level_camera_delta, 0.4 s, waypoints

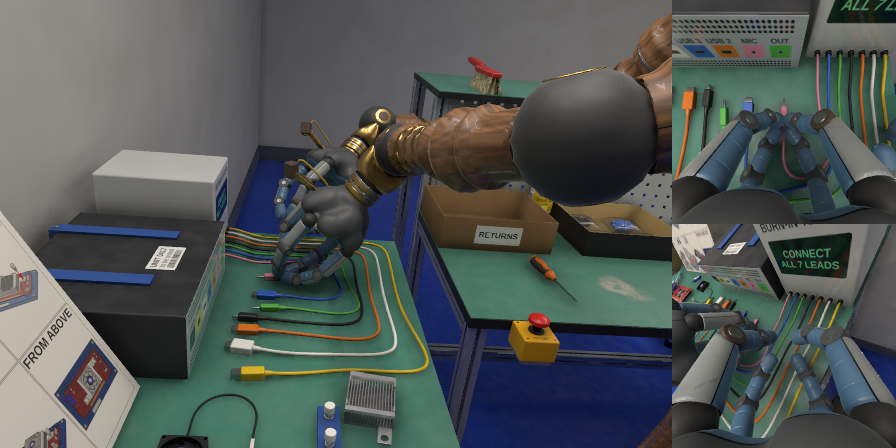R -46 394 927, -55 56 -62, 11 78 61, 36, tips 0 -28 179, 28 0 179, 0 27 179, -27 0 179. L -51 432 791, -60 80 -2, -59 -43 69, 7, tips 0 13 178, 12 1 178, 1 -13 178, -13 1 178. Camera 454, 3 39 92, 100 -8 0

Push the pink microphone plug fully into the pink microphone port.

R500500500t500500500i500500500m500500500r500500500 L500494500500500500493t500499499i497500498m499503498r503499498
